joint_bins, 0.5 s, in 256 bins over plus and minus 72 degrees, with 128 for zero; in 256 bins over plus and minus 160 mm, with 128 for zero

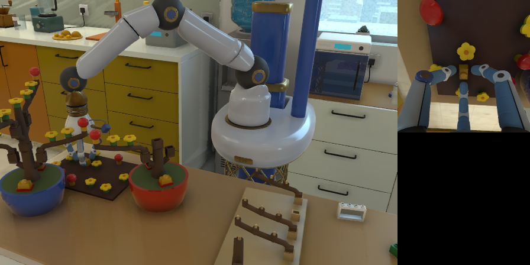R joints 50 49 1 80 -2 51 -23, 423 -419 32, 0 -1 -100, 91 -42 0, 34, tips 0 -25 147, 22 12 146, -22 13 147. Torso joints 503. Base. Camera 1198 289 585, -84 -35 -42, -39 92 1

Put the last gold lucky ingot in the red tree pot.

128 128 128 128 128 128 128 46 128 133 128 125 126 128 131 126 128 128 128 128 128
